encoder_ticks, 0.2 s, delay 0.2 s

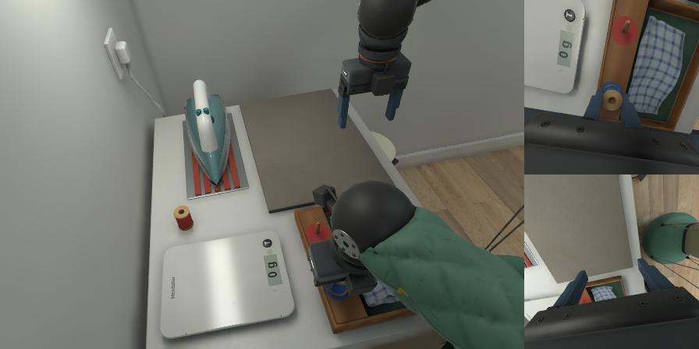R joints 35 50 -47 126 -119 105 149, 588 -235 149, 0 0 -100, -100 -1 0, 90. L joints 54 34 -72 101 65 -82 -28, 730 44 58, 0 -20 -98, -100 0 0, 29. Torso joints 784. Base. Camera 867 286 566, -8 -70 -71, -98 18 -6
2451,2613,1513,3486,696,3246,3748,90,2662,2429,1233,3197,2791,1116,1728,29,784,0,0,2048

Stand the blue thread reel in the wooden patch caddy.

2451,2613,1513,3486,696,3246,3748,90,2662,2430,1233,3197,2791,1116,1727,46,784,0,0,2048
